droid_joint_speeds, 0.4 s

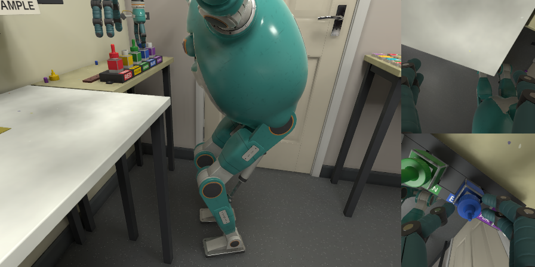R joints 93 111 -56 132 -72 86 -62, 367 -345 909, 0 -1 -100, 33 -94 1, 38, tips 0 -28 145, 12 27 146, -12 27 146. L joints 140 94 -79 129 -57 98 -22, 358 240 1015, 0 0 -100, 0 -100 0, 126, tips 0 75 145, 12 -74 147, -12 -74 147. Torso joints 366. Base. Camera 210 879 1056, -9 -88 -46, -100 10 1

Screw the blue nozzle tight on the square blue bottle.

[-0.08, 0.01, 0.08, -0.01, 0.02, 0.01, -2.16, 0.69, 0.000, 0.000, 0.000, 0.000, 0.000, 0.000, 0.000, 0.000, 0.000, 0.00, 0.00, 0.00, 0.00, 0.00, 0.00, 0.00, 0.00, 0.000, 0.000, 0.000, 0.000, 0.000, 0.000, 0.000, 0.000, 0.000, 0.000, 0.000, 0.000, 0.000]
